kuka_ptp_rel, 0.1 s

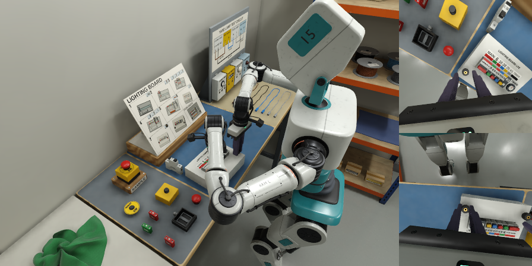R joints 95 7 -89 106 -85 90 -68, 331 41 81, 0 0 -100, 23 97 0, 22. L joints 89 57 -77 122 -83 100 98, 373 232 108, -1 0 -100, 53 -85 0, 42. Torso joints 334. Base. Camera 111 895 926, 33 -69 -65, -91 -42 -2

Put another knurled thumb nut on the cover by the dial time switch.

R: PTP_REL {A1 -0.13, A2 -0.03, A3 -0.14, A4 -0.03, A5 -0.17, A6 -0.12, A7 -0.01}
R: GRIP(17.0)
